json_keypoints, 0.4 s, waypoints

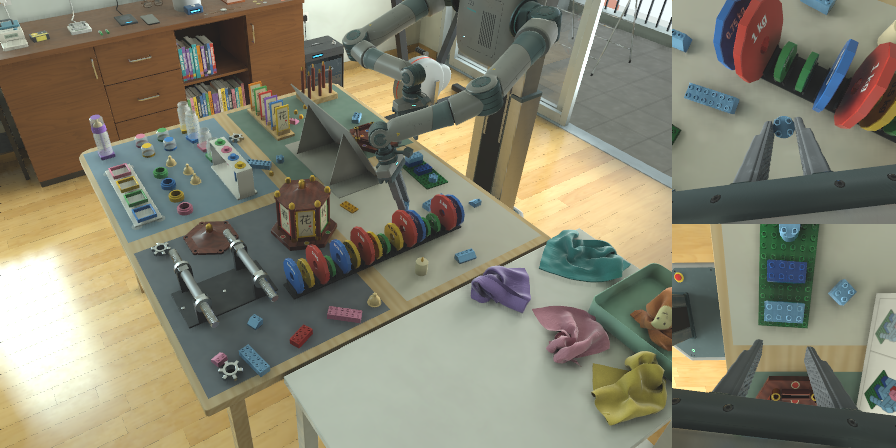R 455 27 876, 0 0 -100, 99 -16 0, 61. L 703 323 856, -21 31 -93, 84 54 -1, 30. Base. Camera 1712 1480 2024, -41 -65 -64, -84 54 0
{"right": {"points": [454.3, 27.2, 995.7, 414.6, 33.7, 875.6, 495.0, 20.8, 875.9]}, "left": {"points": [727.9, 286.6, 967.4, 724.0, 337.2, 855.8, 681.7, 309.7, 856.2]}, "base": [0.0, 0.0, 0.000]}

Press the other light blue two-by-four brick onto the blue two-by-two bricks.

{"right": {"points": [449.8, -137.6, 1004.2, 419.4, -123.4, 884.1, 480.3, -152.6, 884.2]}, "left": {"points": [727.8, 285.3, 967.6, 711.3, 327.7, 856.1, 694.3, 316.8, 856.2]}, "base": [0.1, -0.1, 0.000]}
